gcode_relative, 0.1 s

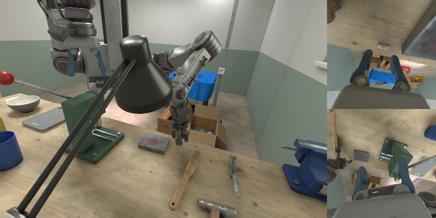R 364 -50 1250, 0 0 -100, 0 -100 0, 72. L 280 269 945, -32 20 -93, -53 -85 0, 40. Base. Camera 821 78 1356, -88 17 -44, 17 98 5

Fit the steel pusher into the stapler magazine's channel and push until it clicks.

T2 G91 G1 X-0.7 Y0.1 Z-2.1
